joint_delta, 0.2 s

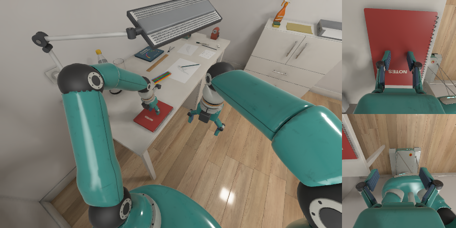R joints -43 39 79 -15 76 49, 429 84 201, 0 0 -100, 0 -100 0, 96. L joints 23 27 102 -24 34 -7, 501 394 29, 21 0 -98, 0 -100 0, 42. Torso joints 411. Camera 123 39 641, 52 33 -78, 53 -85 0

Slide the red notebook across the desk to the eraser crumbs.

R500503495500503499500 L506561388525543462499
